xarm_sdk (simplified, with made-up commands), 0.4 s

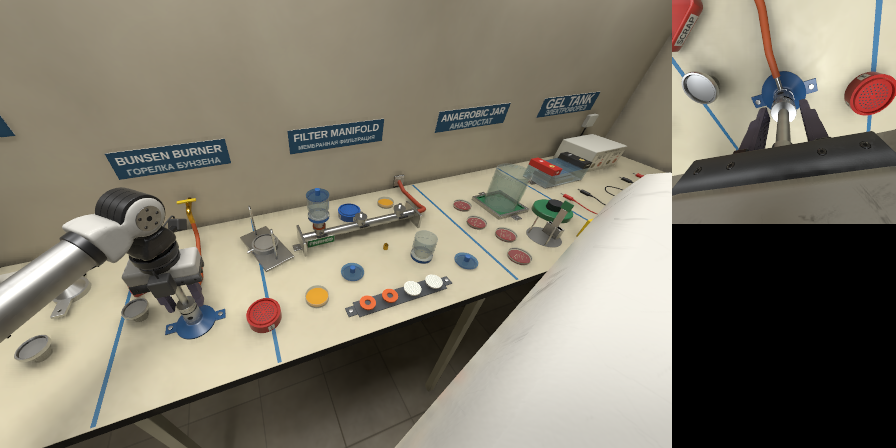R 677 -19 72, 1 0 -100, -39 -92 0, 42. Base. Camera 237 -53 536, 61 -48 -63, -62 -78 0
arm.set_servo_cartesian([676.9, -18.6, 72.2, -180.0, -0.5, -22.7])
arm.set_gripper_position(328)
base.move(0.0, 0.0, 0.0)

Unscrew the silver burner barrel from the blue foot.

arm.set_servo_cartesian([677.1, -18.4, 72.0, -180.0, -0.5, -23.0])
arm.set_gripper_position(173)
